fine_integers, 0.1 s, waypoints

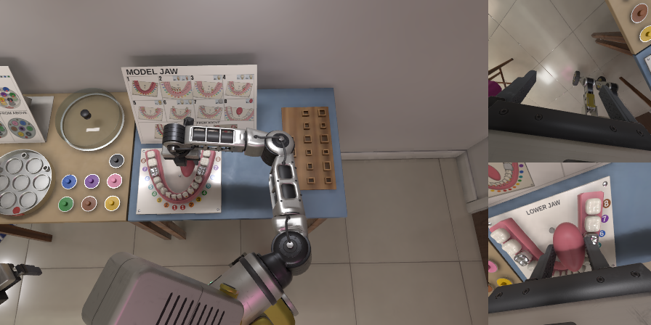R 484 -172 98, -1 -1 -100, -65 -76 1, 49. L 414 375 259, 0 0 -100, 0 -100 0, 110. Base. Camera 60 -99 1207, 26 -19 -95, -61 -79 -1
48386,-17239,9789,29401,-10835,-107,4949,41370,37526,25887,-31405,0,1,11000,0,0,0

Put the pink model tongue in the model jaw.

50769,-14208,8932,29770,-9950,69,3951,41357,37525,25906,-31417,0,0,11000,78,-28,3
